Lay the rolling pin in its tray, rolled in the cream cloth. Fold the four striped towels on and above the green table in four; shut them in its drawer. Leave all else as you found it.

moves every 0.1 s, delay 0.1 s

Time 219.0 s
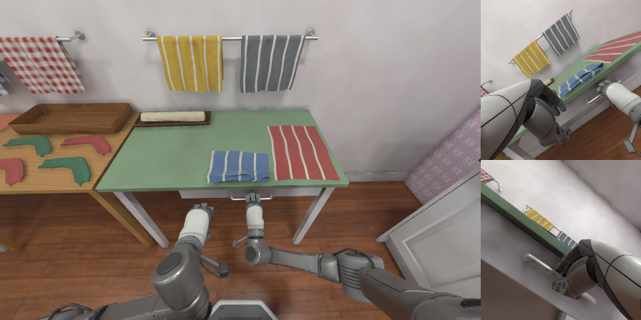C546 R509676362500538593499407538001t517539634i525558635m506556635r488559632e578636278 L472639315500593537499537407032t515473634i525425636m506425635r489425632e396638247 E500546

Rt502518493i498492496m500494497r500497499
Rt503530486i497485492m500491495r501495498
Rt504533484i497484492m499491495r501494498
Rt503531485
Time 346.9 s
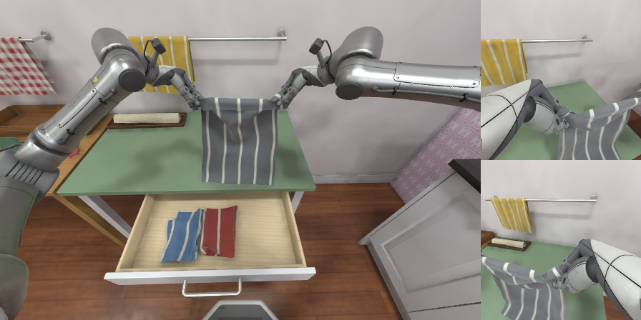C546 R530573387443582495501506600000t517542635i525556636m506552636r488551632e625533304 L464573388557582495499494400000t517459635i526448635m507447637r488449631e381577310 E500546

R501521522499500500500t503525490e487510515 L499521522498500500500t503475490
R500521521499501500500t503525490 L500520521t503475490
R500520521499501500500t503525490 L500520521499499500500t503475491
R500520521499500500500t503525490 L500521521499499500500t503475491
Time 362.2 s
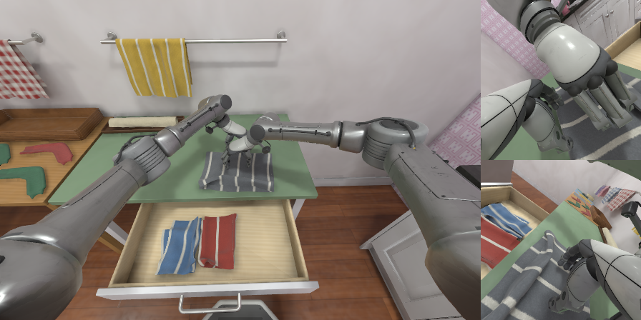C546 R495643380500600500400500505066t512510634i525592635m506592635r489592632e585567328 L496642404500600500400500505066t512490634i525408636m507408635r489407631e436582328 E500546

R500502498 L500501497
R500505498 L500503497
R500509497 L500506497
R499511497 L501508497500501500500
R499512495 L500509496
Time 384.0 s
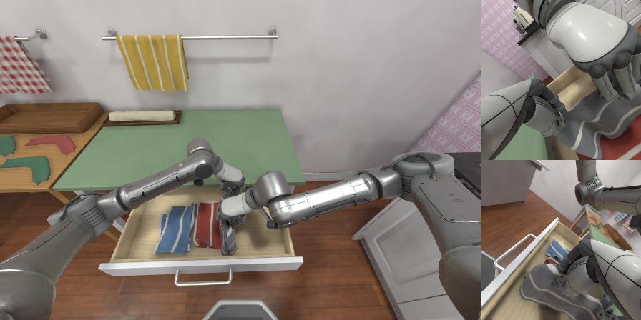C546 R492650318493600500400493500000t518544633i524560635m507561635r489557631e607583314 L492651349492600500400492500000t518454633i525439635m507440635r489445632e400610303 E500546

R516514499t501515494 L516513499500500502500t501485494
R515515499500500502500t501515494 L515514499500500502500t501485494
R514514499t501515494 L515514499500500502500t501485494
R515514499500500501500t501515494 L514514499t501485494
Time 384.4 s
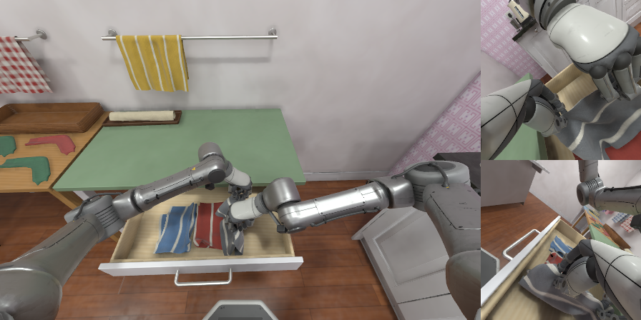C546 R498657318489599500401489500000t518544633i524560635m507561635r489557631e612585309 L498657349489599500401489500000t518454633i525438635m507440635r489445632e406612304 E500546

R515514499500500501500t501515494 L514514499501500501500t501485494
R515514499500500502500t501515494 L514514499501500501500t501485494
R515514499t501515494 L515514499500500501500t501485494
R515513499t501515494 L515513500500500501500t501485494
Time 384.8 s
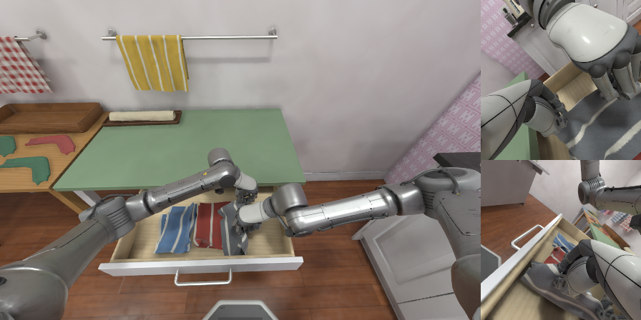C546 R504663318487599500401487500000t518544633i524560635m507561635r489557631e616585305 L504663349487599500401487500000t518454633i525438635m507440635r489445632e413614305 E500546

R514513499500500501500t501515494 L515513499501500501500t501485494
R515514499t501515494 L515513499501500501500t501485494
R515514499t501515494 L515513499t501485494
R515513499t501515494 L516512499t501485494
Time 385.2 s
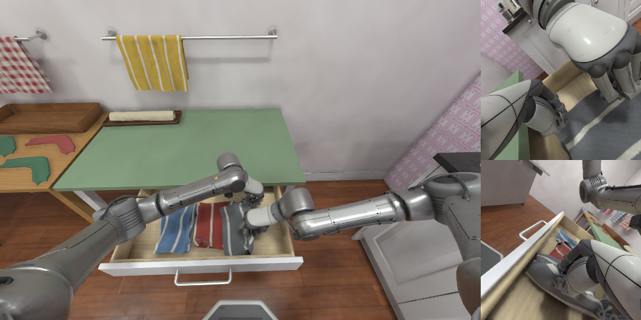C546 R510668318486599500401486500000t518544633i524560635m507561635r489557631e619585302 L510669349485599500401485500000t518454633i525438635m507440635r489445632e419616305 E500546

R515512499501500501500t501515494 L515512499500500501500t501485494
R516512499t501515494 L515511499t501485494
R516511499t501515494 L515510500t501485494
R514509499t501515494 L514509499t501485494
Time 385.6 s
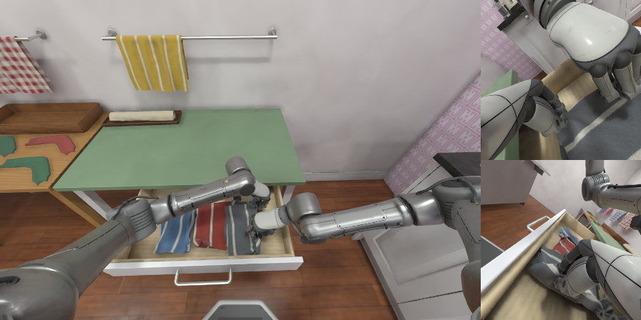C546 R516674318485599501401485500000t518544633i524560635m507561635r489557631e622585299 L516674349484599500401484500000t518454633i525438635m507440635r489445632e426618306 E500546

R511506499t501515494 L512507499t501485494
R508504499t501515494 L508504499t501486494
R505503499t501515494 L505502499t501485494
Rt501515494 Lt501485494
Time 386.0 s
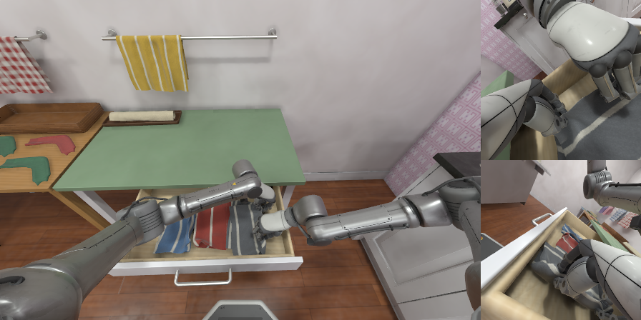C546 R521677318485599500401485500000t518544633i524560635m507561635r489557631e624583299 L521677349484599500401484500000t518454633i525439635m507440635r489445632e430618306 E500546

Rt501515494 Lt501485494
Rt501515494 Lt501485494
Rt501515494 Lt501485494
Rt501515494 Lt501485494
Rt501515494 Lt501485494
R498499498t501515494 L498499500t501485494
R497499498t501515494 Lt501485494
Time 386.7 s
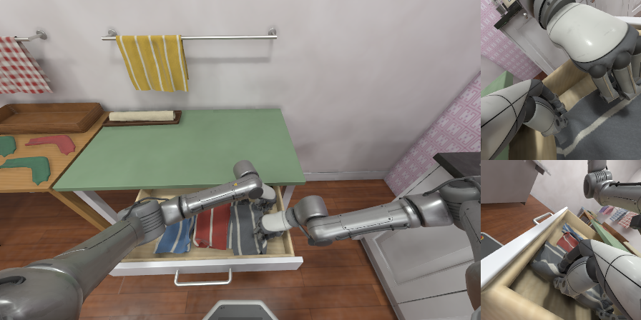C546 R521677318485599500401485500000t518544633i524560635m507561635r489557631e624583299 L521677349484599500401484500000t518454633i525438635m507440635r489445632e430618306 E500546

Rt501515494 Lt501486494
Rt501515494 L499499499t501486494
Rt501515494 Lt501486494
Rt501514495 Lt501486495m499505498
Rt500508497i499495498m499499499r500503500 Lt500493497i499507497m499501499r500496500
Rt498495500i500505500m500506500r500509500 Lt498507500i500497499m500493500r500492500
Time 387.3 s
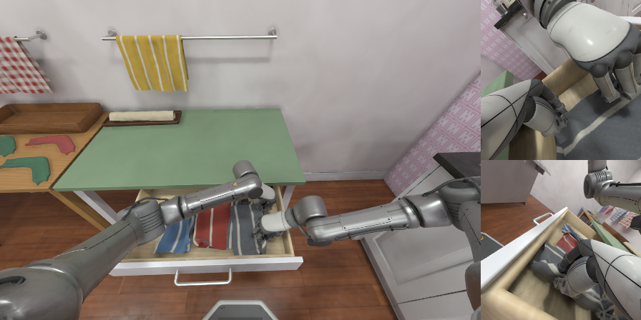C546 R521677318485599500401485500000t518544633i524560635m507562635r489558632e623584299 L521677349484599500401484500000t518454633i525438635m506440635r489445632e430618305 E500546

Rt497486501i500511500m500510500r500510499 Lt497516501i500490500m500488500r500487500
Rt497484502i501512501m500510501r500509499 Lt497518502i500489500m500488500r500491499
Rm500506500r500508500 Lm500493501r500491500
Rt499496500i500503500m500502500 Lt499504500i500497500m500498500r500493500
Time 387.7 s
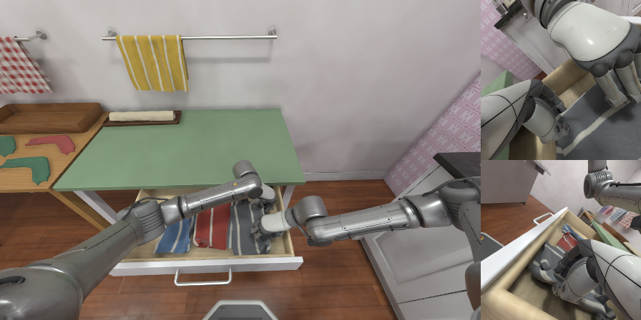C546 R521677318485599500401485500026t515530634i525572636m507572635r489569631e624584298 L521677349484599500401484500026t515471634i525428635m506428635r489432631e430618306 E500546

hold
Lr500498500
Li500501500
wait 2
R501496500500500499500 L501496499500500499500
R502493500500500498500 L502492499500500498500
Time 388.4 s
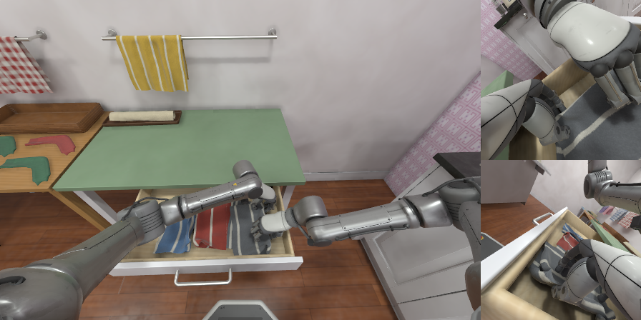C546 R521677318485599500401485500027t515529634i525572635m507572635r489572631e624583299 L521677349484599500401484500027t515471634i525428635m506428635r489427631e430618306 E500546

R502488500500500497500 L503487499500500496500
R502484499500500496500 L502484499500500495500
R502480499499500496500 L501480498500500496500
R501478498499500497500 L500478498500500497500
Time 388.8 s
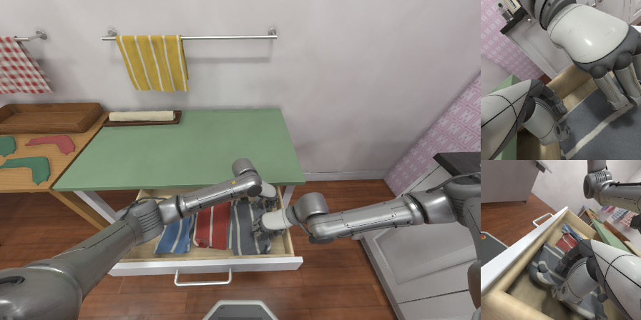C546 R522672318489599500401489500027t515529634i525572635m507572635r489572631e625578300 L522672349490599500401490500027t515471634i525428635m506428635r489427631e428618306 E500546

R499476498500500497500 L500476499500500497500
R499475497500500497500 L499476498
R498475497500500497500 L499475497500500498500
R499476498 L499475497500500497500
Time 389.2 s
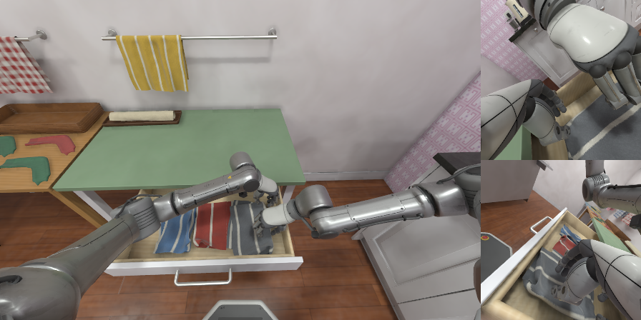C546 R523662317493600500400493500027t515529634i525572635m507572635r489572631e626572301 L523662348493600500400493500027t515471634i525428635m506428635r489427631e426616307 E500546

R498476499500500498500 L498475498
R497476498500500498500 L497476499500500498500
R496476498500500498500 L497476499
R496476498500500498500 L496476498500500498500
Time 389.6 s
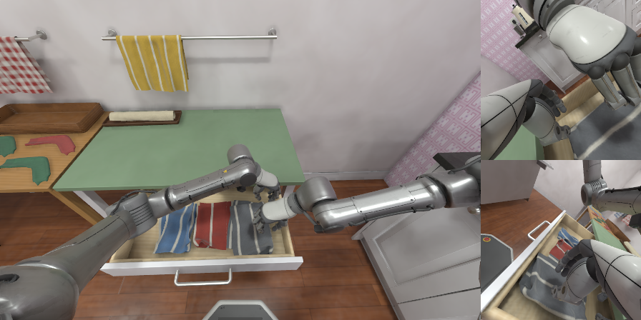C546 R522653317496600500400496500027t515529634i525572635m507572635r489572631e627565302 L522653348496600500400496500027t515471634i525428635m506428635r489427631e423613309 E500546

R494476499500500498500 L494476498
R493476498 L493477499500500498500
R493479498500500498500e494480510 L494478499
R494481499e494482509 L494481499
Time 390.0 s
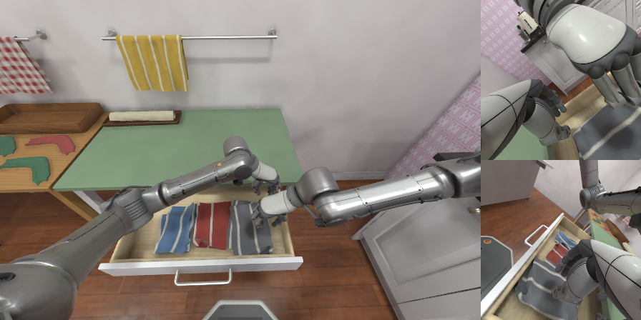C546 R521643317498600500400498500027t515529634i525572635m507572635r489572631e626559304 L520643348499600501400499500027t515471634i525428635m506428635r489427631e420611311 E500546

R495486499e495486507 L495485499500500499500
R496490499499500499500e496492505 L496490499
R498494499 L498495498
R498497499
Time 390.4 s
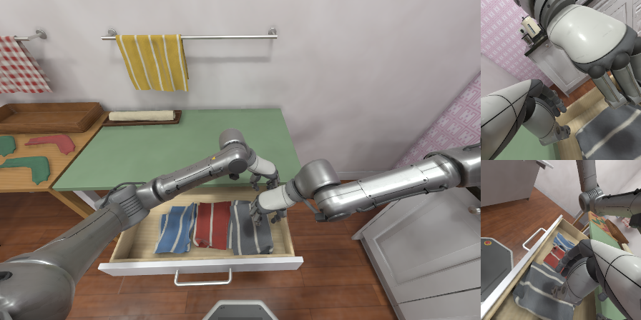C546 R519638317500600500400500501027t515529634i525572635m507572635r489572631e625555306 L519638348500600501400500500027t515471634i525428635m506428635r489427631e419609311 E500546

hold
hold
R501496503500502501500r500501500 L495495502499498499500i500499500
R503491508499505501500t500499500i500501500m500501500r500502500 L489491506498495498500t500501500m500499500r500499500
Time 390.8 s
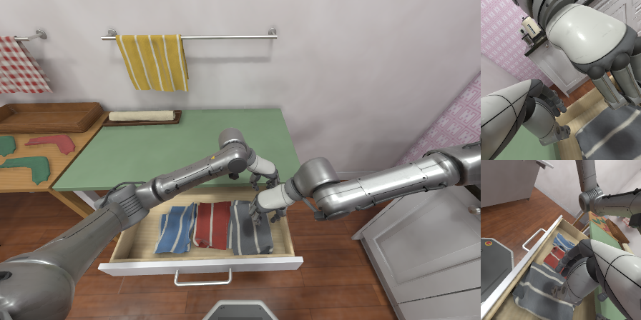C546 R519638317500600499400500501027t515529634i525572635m507572635r489572631e625554306 L519638348500600500400500500027t515471634i525428635m506428635r489427631e418609311 E500546

R506485515498509502500 L481485510497491498500
R507481521497512502500t500498500i500502500m500502500r500502500 L476481513496488498500t500502500i500498500m500498500r500498500
R508477526496515503500 L471477517496485497500
R510476529495516504500t500497500i500502500m500502500r500502500 L468476519495484496500t500503500i500497500m500498500r500498500
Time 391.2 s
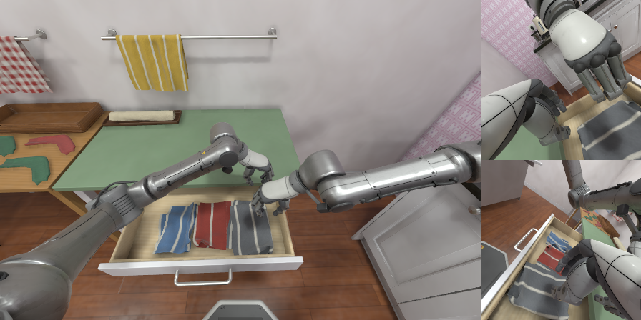C546 R522631324497600496401497514030t515528634i525574635m507574635r489575631e628549303 L512631352503600496401503486030t515472634i525426635m506426635r489426631e412607311 E500546

R510476531495517504500 L467476520495483496500r500498500e482497495
R509477532495518504500t500498500i500502500m500502500r500502500 L469478520495482496500t500502500i500498500m500498500r500498500
R508480531495518503500t500498500 L470481521494482496500r500498500
R508484531495517503500t500498500i500502500m500502500r500502500 L472483521494483496500t500502500i500498500m500498500r500498500
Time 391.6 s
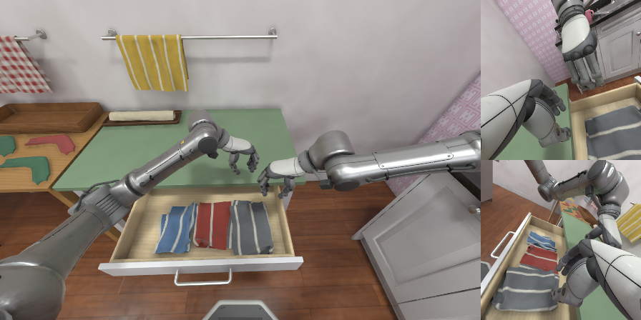C546 R526622337489599490408494538034t515526634i525576635m507576635r489577631e631543300 L499622361511599490408506462034t514475634i525424635m506424635r489423631e404606308 E500546

R507487532496517504500 L473487521495483496500
R506490533496518505500t500498500i500502500m500502500r500502500 L475490520496483496500t500502500m500498500r500498500
R505492532497518506500 L476493520497483494500i500499500r500499500
R504494532498517507500m500502500 L476494520498483493500t500502500i500499500m500498500r500499500
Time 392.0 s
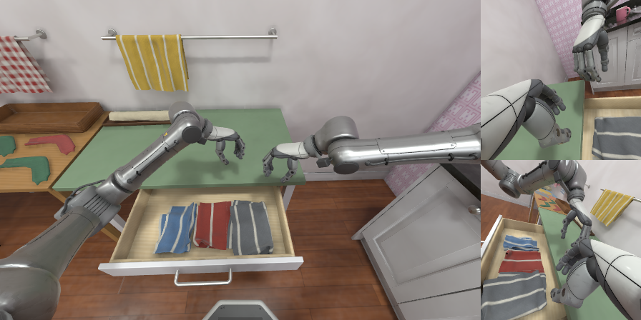C546 R528617350480597487421492560038t514524634i525578635m507578635r489579631e631544299 L489617369520597487420508440038t514476634i525422635m506422635r489421631e400606306 E500546

R504495532498517507500m500501500r500501500 L477495520498483493500r500499500
R504495532498517508500t500498500i500501500m500501500r500501500 L478495520498483493500i500498500
R504495532499517508500r500501500e498517502 L479495520498483493500i500499500m500499500r500499500e500504496
R504496532499517507500i500502500m500501500r500501500e497519503 L479496520498482493500t500502500i500498500m500499500r500498500e500508492
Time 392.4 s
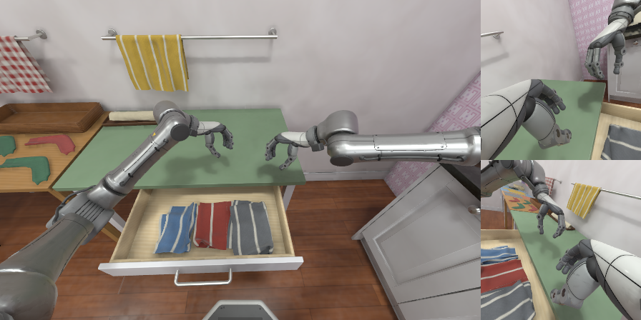C546 R530615364467594490439487578041t514522634i525579635m507579635r489580631e632550299 L480615378533594490438513423041t514478634i525420635m506420635r489420631e397609302 E500546

R503496533498517507500r500501500 L480496520498482492500i500499500r500499500e502509493
R503497533498517508500t500499500m500502500r500502500 L481497519498483492500i500499500m500499500r500498500
R502497533499517508500i500501500 L482498520498483493500m500499500r500499500
R503497533499518507500t500498500i500501500 L483497520498483493500t500501500i500499500m500498500r500499500
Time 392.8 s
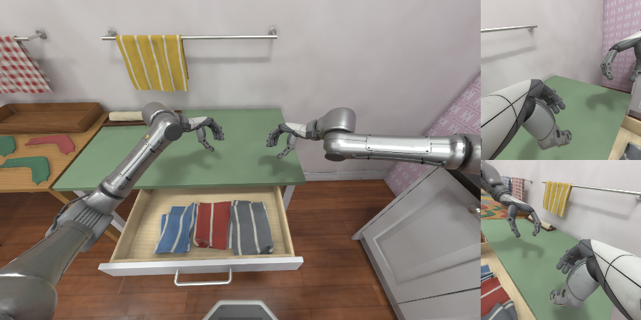C546 R531614378455589496460485590044t514521634i525581635m507581635r489582631e630559300 L473614387545589496461516409044t514479633i525419635m506419635r489418631e398612299 E500546

R502498534498518507500m500501500r500501500 L484498520498483493500r500499500
R501499533498517507500i500501500r500501500 L485498519498483493500t500502500i500498500
R500499530499515507500 L487499518498484493500i500499500r500499500
R500499526499514506500t500499500i500501500m500501500r500501500 L490499516499486494500i500499500
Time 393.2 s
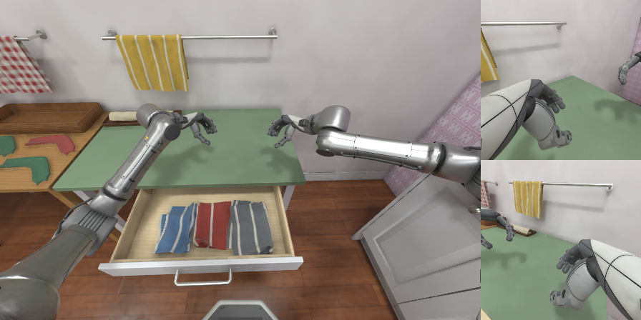C546 R532613393447584505485485598046t514520634i525582635m507582635r489583631e625569303 L467613396554584505485515402047t514481633i525418635m506418635r489417631e401615298 E500546

R500499520499511504500 L493500512499490496500t500501501
R500499514500507503500 L495499508499493497500
R499499506501504502500
R499499501
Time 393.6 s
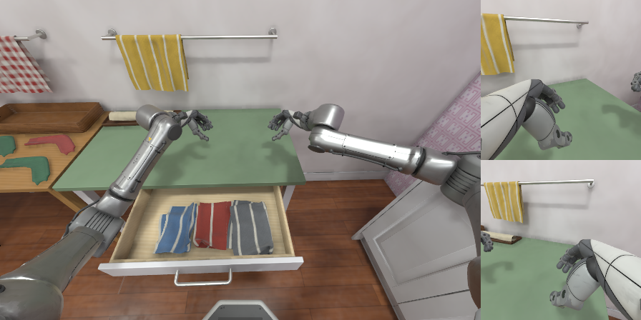C546 R532613401443581511499486599048t513519634i525583635m507583635r489583631e622574304 L464613401558581510499513401048t513482634i525417635m506418635r489417631e403617298 E500546

hold
hold
hold
hold
B501502500
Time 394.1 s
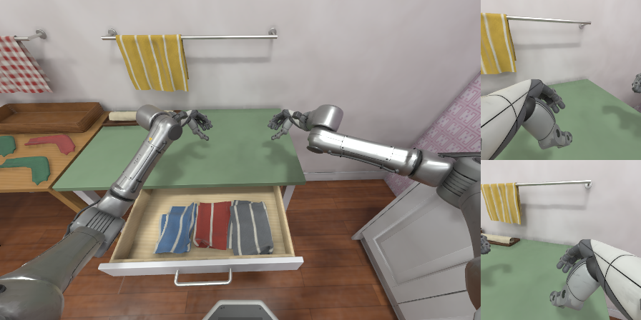C546 R532613401442581512500485599048t513519634i525583635m507583635r489583631e622575304 L464613402558581510499513401048t513482634i525417635m506418635r489417631e403617298 E500546

L500499499 B504507500
B508514500
B513522500
B518530501
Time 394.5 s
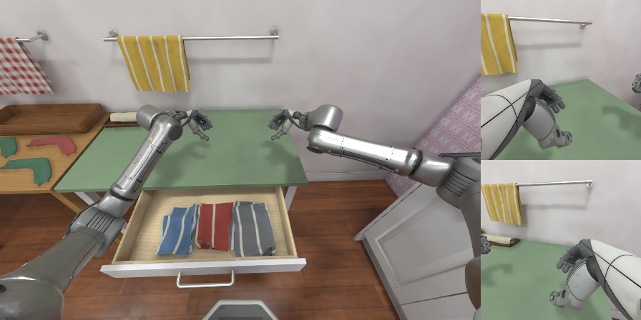C546 R531613402442581512500485599048t513519634i525583635m507583635r489583631e620575305 L464613402558581511499513401048t513482634i525417635m506418635r489417631e402617299 E500546

B522537501
B526544501
B529550500
B532554501
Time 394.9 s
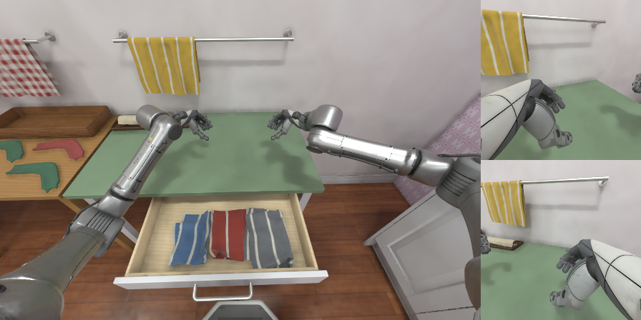C546 R531613401442581512500485599048t513519634i525583635m507583635r489583631e621575305 L464613402558581510499513401048t513482634i525417635m506418635r489417631e403617298 E500546

R499499499 B534558501
B536561501
B537563501
B538564502
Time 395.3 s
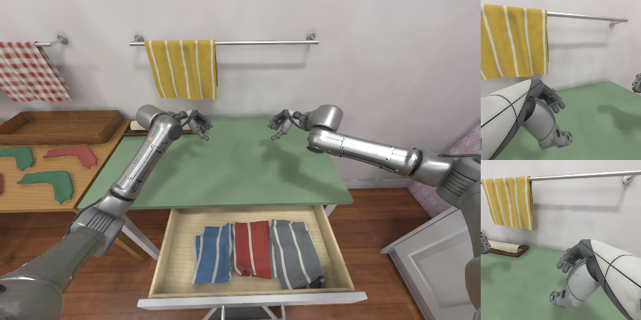C546 R532613401442581512500485599048t513519634i525583635m507583635r489583631e622575304 L464613402558581510499513401048t513482634i525417635m506418635r489417631e404617298 E500546

B538565501
B538564501
B537562501
B535559501
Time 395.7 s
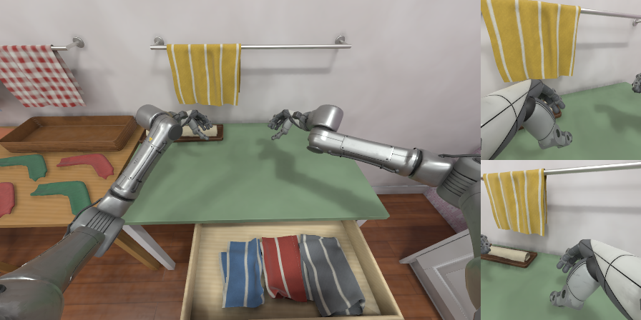C546 R532613401442581512500485599048t513519634i525583635m507583635r489583631e622575304 L464613402558581510499513401048t513482634i525417635m506418635r489417631e404617298 E500546

B532555501
R501499498500500500500 B529550501
B526544501
B523538501
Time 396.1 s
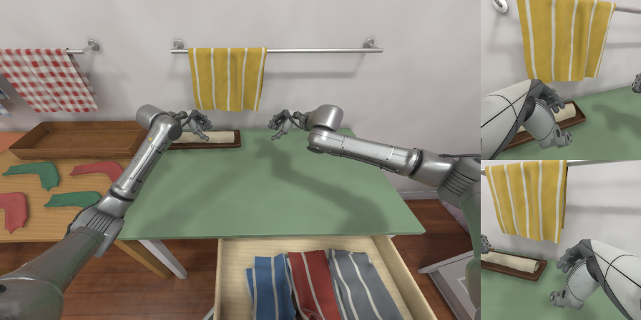C546 R532613401443581512500486599048t513519634i525583635m507583635r489583631e623575304 L465613401558581510499513401048t513482634i525417635m506418635r489417631e404617298 E500546

B519531501
B514524500
B509516500
B505508500
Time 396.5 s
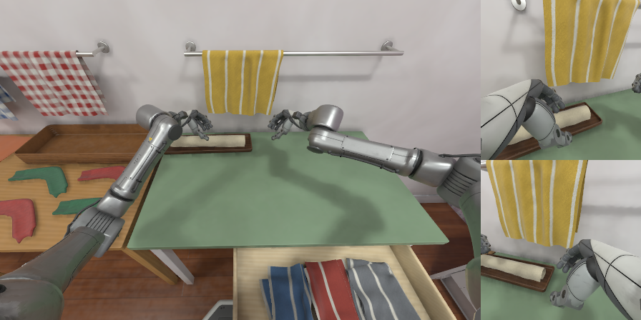C546 R532613401443581512500486599048t513519634i525583635m507583635r489583631e623575303 L465613401558581510499513401048t513482634i525417635m506418635r489417631e404617297 E500546

R502498498
hold
hold
hold
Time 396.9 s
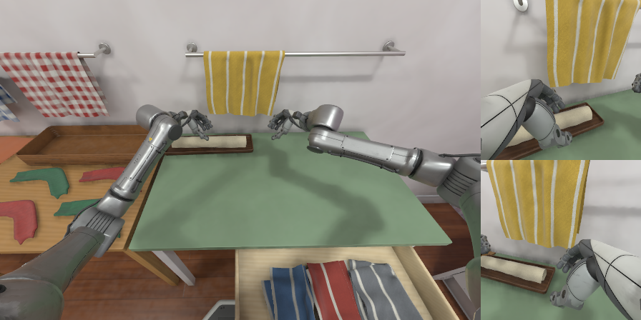C546 R532613401442581512500485599048t513519634i525583635m507583635r489583631e621575304 L464613402558581510499513401048t513482634i525417635m506418635r489417631e403617298 E500546

hold
R499502501 L499501501
R501506503 L500504503
R501510507 L501507506
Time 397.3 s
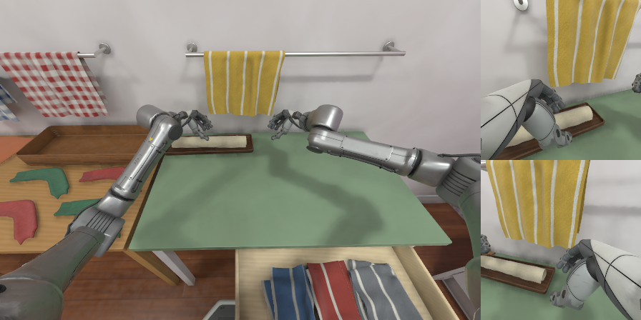C546 R532614402442581512500486599048t513519634i525583635m507583635r489583631e621576305 L464614402558581510499513401048t513482634i525417635m506418635r489417631e404617298 E500546

R501513510500501500500 L501509509
R501514513 L501510512
R501514515 L500510514501501500500
R501511517500501500500 L500508516
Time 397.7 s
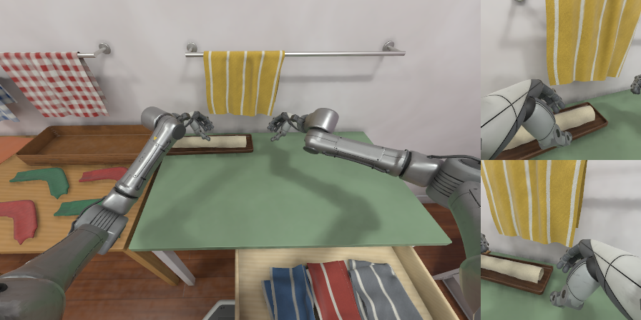C546 R532620407442581512500486599048t513519634i525583635m507583635r489583631e618578307 L465618407558581510498513401048t513482634i525417635m506418635r489417631e406616300 E500546

R501508519 L500505517
R500504520 L501503519
R500502521 L500503520
R500501522 L500501522
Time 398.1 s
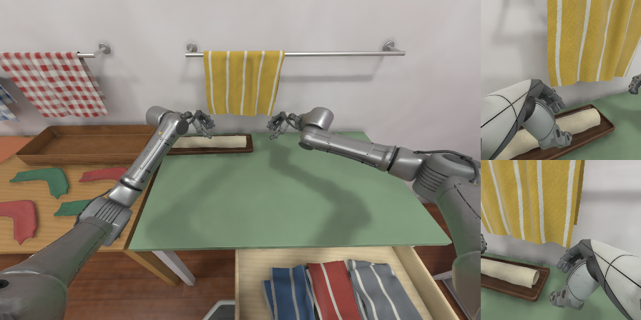C546 R532623416442581512501486599048t513519634i525583635m507583635r489583631e612578311 L465621415558581510498514401048t513482634i525417635m506418635r489417631e409612305 E500546

R500500523 L500500522
R500498524 L500498524
R500497525e477486519 L500496524
R499494523e477486518 L501494522
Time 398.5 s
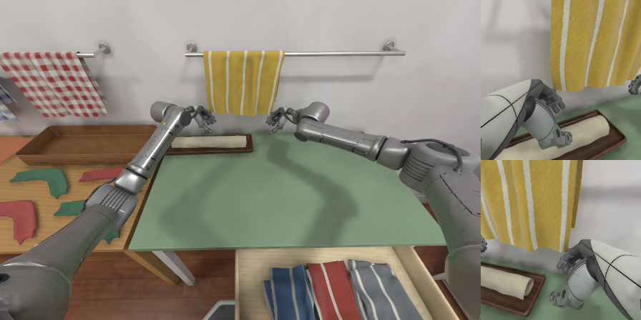C546 R533623426442581512501486599048t513519634i525583635m507583635r489584631e605573318 L465621426558581510498514401048t513482634i525417635m506418635r489417631e413606312 E500546

R499490518e480486516 L501492518
R498485510500501499500e487487510 L502486511
R498479504e494488505 L503480504t500499500
R496476499e497488504 L504475500
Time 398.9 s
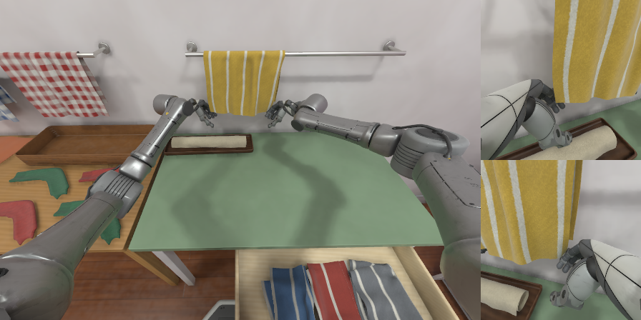C546 R532618432443581512502486599048t513519634i525583635m507583635r489584631e601568321 L466616431558581510498514401048t513482634i525417635m506418635r489417631e416600316 E500546

R495474498t500501500i500499500m500499500r500499500e498487503 L505475498t500499500i500501500m500501500r500501500
R495477498t500504500i500498500r500495500e497488504 L505476499t500499500
R495481498t500501500i500499500m500498500r500499500e496491504 L504480499t500499500
R496486499t500503500i500499500r500497500e495493504 L503485499i500501500
